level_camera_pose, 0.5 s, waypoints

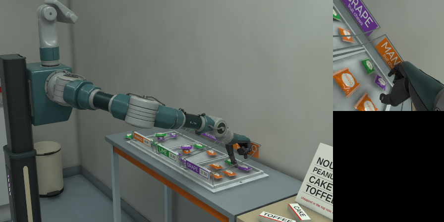R 283 662 1686, 29 96 1, 65 -21 73, 35, tips 15 12 124, 15 81 125, 7 44 74, -10 40 66, -21 39 60. Base. Camera 713, 0 26 97, 100 1 0
R571665672529596501565479573035t500500500i500500500m500500500r500500500l500500500 B500500500

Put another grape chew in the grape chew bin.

R572672673529596501564480574035t500501500i500499501
